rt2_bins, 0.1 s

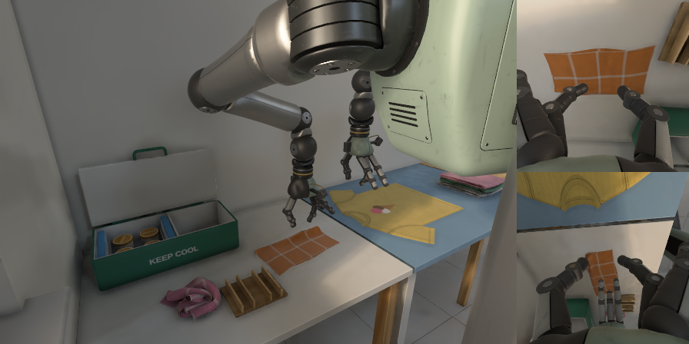R 531 -67 213, 2 0 -100, -95 -30 -2, 44, tips 0 -32 145, 23 103 129, 0 30 147, -23 102 129. L 457 143 122, 0 1 -100, -31 95 1, 44, tips 0 31 145, 23 -103 129, 0 -30 147, -23 -101 131. Base. Camera -312 401 573, 93 -15 -34, -17 -98 -3

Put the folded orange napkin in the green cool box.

0 128 128 128 128 128 128 164 128 128 128 128 128 128 128 128 128 128 128 128 131 128 114 130 128 134 166 128 128 128 128 128 128 128 128 128 128 128 128 128 128 128
